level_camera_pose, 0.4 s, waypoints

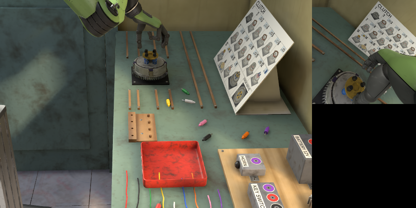R 3 681 1518, 5 100 -5, 99 -4 11, 70, tips 15 5 125, 24 90 126, 6 90 125, -10 40 66. Base. Camera 814, 2 53 85, 100 -3 0
R501670629505600495599496511070t500500500i500500500m500500500r500500500 B500500500

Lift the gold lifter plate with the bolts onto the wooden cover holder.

R500671629503600499600497499074t500498500i500501500m500502500r500500501
